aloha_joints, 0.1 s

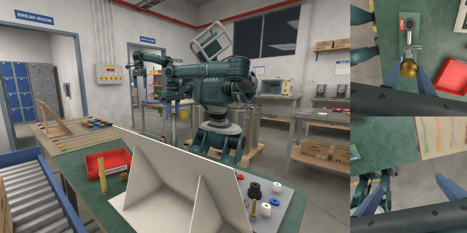R joints 24 131 -11 111 130 -92 9, 285 -437 363, 0 0 -100, 0 -100 0, 110. L joints 105 17 -92 101 -76 90 -17, 392 1 231, 0 -1 -100, 98 -19 0, 34. Torso joints 372. Base. Camera 984 591 395, -70 -68 -20, -70 72 -2
[1.825, 0.291, -1.598, 1.763, -1.321, 1.563, -0.296, 0.31, 0.419, 2.280, -0.201, 1.937, 2.278, -1.601, 0.151, 1.00, 0.372, 0.000, 0.000, 0.000]

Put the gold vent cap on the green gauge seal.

[1.789, 0.292, -1.565, 1.761, -1.347, 1.593, -0.728, 0.20, 0.418, 2.281, -0.199, 1.936, 2.278, -1.602, 0.151, 1.00, 0.372, 0.000, 0.000, 0.000]
